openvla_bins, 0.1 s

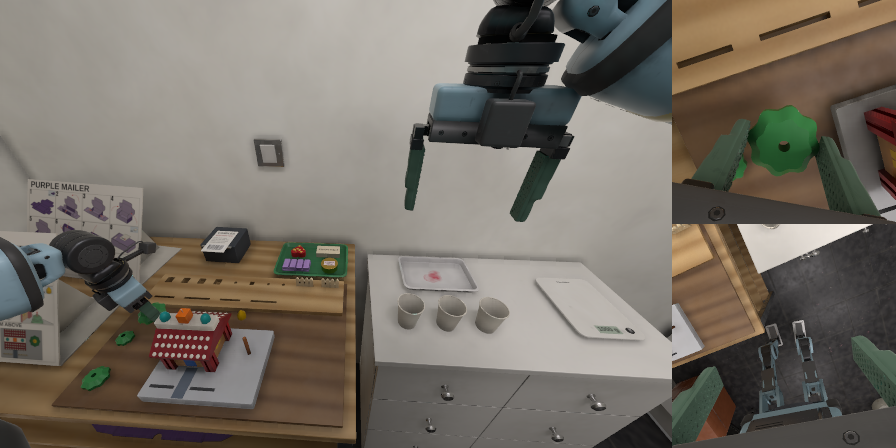R 150 -24 293, 0 84 54, 98 12 -18, 110. L -440 205 592, 10 74 66, 82 31 -47, 57. Base. Camera 580, 0 -84 -54

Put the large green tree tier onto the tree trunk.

128 128 128 128 128 128 255 131 114 118 127 117 121 113 128 128 128
